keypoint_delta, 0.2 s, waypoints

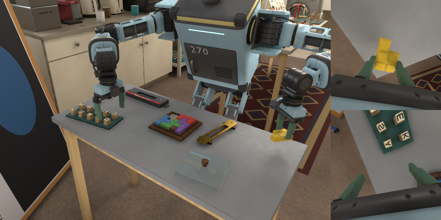R -217 523 936, -1 100 0, 61 0 79, 110. L 448 555 834, 0 100 -1, -22 1 98, 51. Base. Camera 629, 0 49 87, 100 0 0

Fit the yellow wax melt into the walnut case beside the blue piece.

R500500500 L451482507498499494504499506 B500500500
